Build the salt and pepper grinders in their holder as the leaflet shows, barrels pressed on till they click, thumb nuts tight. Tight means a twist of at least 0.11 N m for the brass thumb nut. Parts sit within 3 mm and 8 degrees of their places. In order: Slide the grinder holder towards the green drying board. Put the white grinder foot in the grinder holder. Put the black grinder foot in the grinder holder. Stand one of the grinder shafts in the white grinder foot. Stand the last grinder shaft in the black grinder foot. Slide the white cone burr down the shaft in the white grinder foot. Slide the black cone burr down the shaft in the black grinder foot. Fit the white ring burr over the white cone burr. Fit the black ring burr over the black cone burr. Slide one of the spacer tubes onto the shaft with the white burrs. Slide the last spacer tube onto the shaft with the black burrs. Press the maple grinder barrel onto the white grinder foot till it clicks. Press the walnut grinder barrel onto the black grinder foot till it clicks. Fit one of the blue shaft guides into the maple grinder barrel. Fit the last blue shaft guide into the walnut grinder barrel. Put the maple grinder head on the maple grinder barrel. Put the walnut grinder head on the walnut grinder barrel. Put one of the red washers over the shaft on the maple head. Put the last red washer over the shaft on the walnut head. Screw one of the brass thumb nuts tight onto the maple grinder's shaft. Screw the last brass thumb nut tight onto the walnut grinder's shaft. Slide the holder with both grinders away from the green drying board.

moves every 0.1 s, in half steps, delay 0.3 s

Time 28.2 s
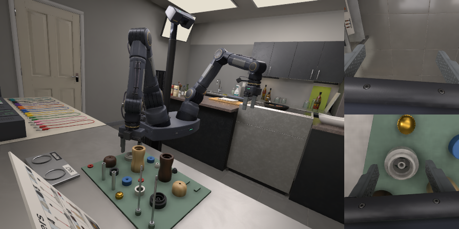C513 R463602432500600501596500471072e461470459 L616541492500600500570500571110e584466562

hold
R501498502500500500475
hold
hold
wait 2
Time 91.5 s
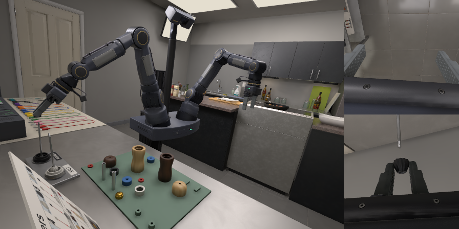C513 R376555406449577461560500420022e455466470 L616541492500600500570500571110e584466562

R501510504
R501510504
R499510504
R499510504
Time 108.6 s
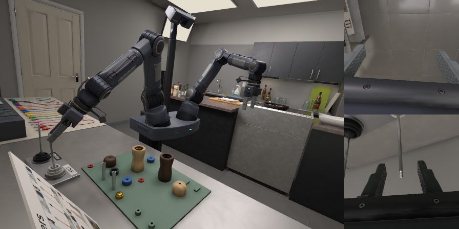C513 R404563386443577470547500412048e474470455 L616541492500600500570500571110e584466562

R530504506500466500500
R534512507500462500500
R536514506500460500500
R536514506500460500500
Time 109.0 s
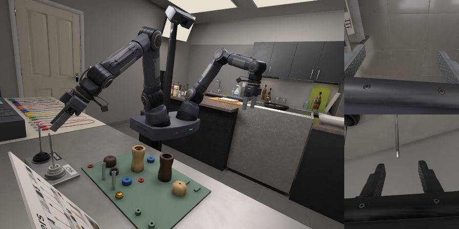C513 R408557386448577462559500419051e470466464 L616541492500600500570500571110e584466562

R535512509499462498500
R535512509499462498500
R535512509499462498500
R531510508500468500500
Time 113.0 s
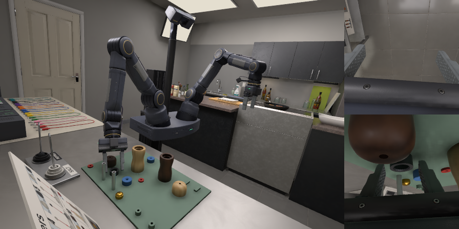C513 R456602398527577442591500542051e441481453 L616541492500600500570500571110e584466562

hold
hold
hold
hold
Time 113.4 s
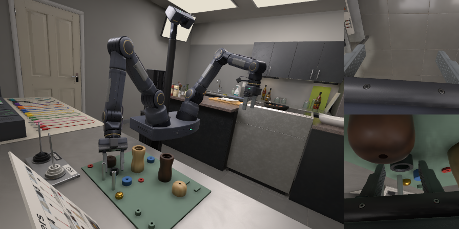C513 R456602398526577441591500541042e441481453 L616541492500600500570500571110e584466562

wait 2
R497482503500500500490
R487462505
R462442507500502500500
R436432510500506500500
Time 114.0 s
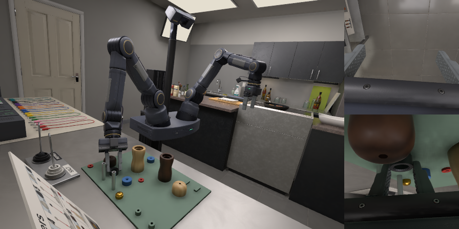C513 R456602398526577441591500541033e442480453 L616541492500600500570500571110e584466562

R419426512500508500500
R415424513498508501500
R415424511500508500500
R415424511500508500500
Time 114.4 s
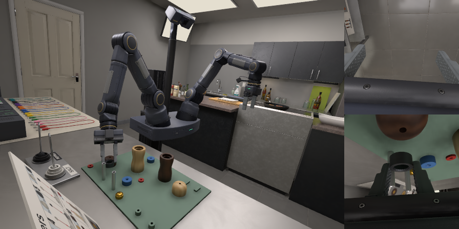C513 R444588399524577441593500538033e445472464 L616541492500600500570500571110e584466562

R415422511500508500500
R415422513500508500500
R415422513499508498500
R413422512500508500500
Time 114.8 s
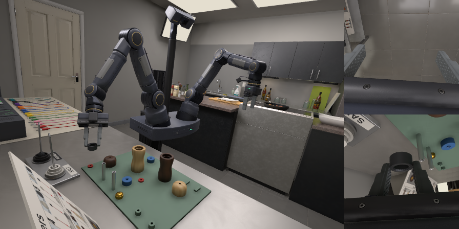C513 R426572401520577439595500532033e450467472 L616541492500600500570500571110e584466562

R415426511500508500500
R411428512498510501500
R405444512498508501500
R395466514
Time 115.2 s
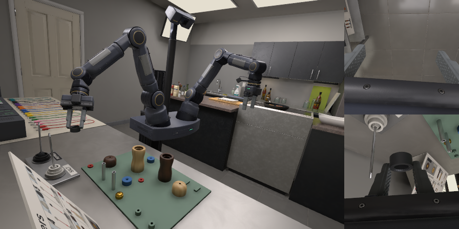C513 R409557403517577439596500527033e451465474 L616541492500600500570500571110e584466562

R396496513500502500500
R401518514e434544470
R429536510
R458546508
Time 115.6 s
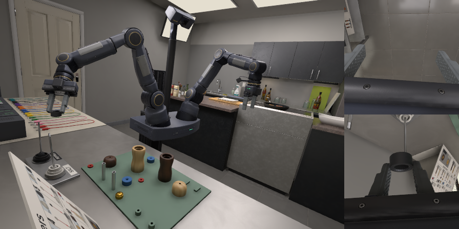C513 R391549405515577438597500523033e444470469 L616541492500600500570500571110e584466562

R486554503
R497560503
R501572502
R499584504
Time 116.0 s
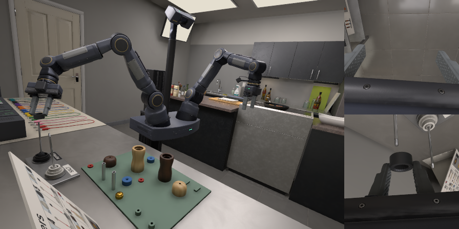C513 R378557406515577438597500523033e434477465 L616540492500600500570500571110e584466562

R499588504
R501586502
R501572502
R501552504
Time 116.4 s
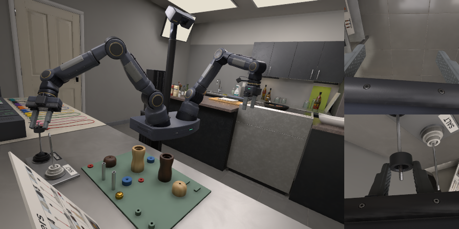C513 R378573406515577438597500523033e428483462 L616541492500600500570500571110e584466562

R499524504
hold
hold
hold
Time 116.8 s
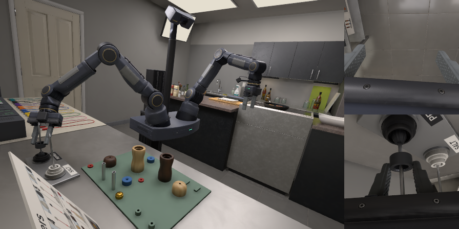C513 R378587406515577438597500523033e424489460 L616541492500600500570500571110e584466562

R499512503
R499528504497500499500
R499534504
R499528504
R501520502
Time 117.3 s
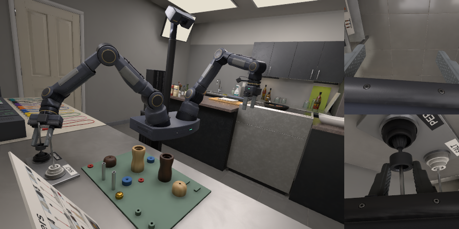C513 R377589406515577438597500523033e422491460 L616541492500600500570500571110e584466562

R501516502
hold
hold
R501498502
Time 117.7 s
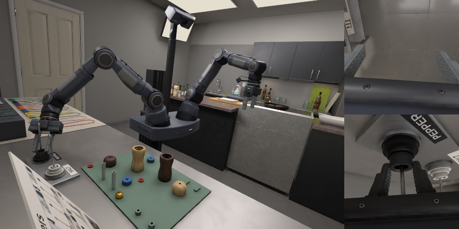C513 R377595406515576437597500523033e420494459 L616541492500600500570500571110e584466562

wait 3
R501498504500500500515
hold
hold
R499498503
hold
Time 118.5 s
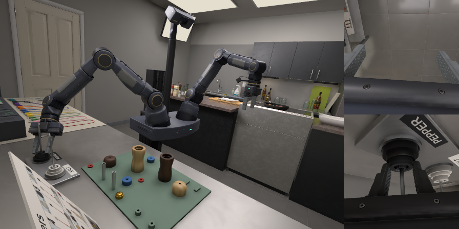C513 R377596407515576437597500523033e420494459 L616541492500600500570500571110e584466562

hold
R501498502
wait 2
R501480502
R501458502
R501436502
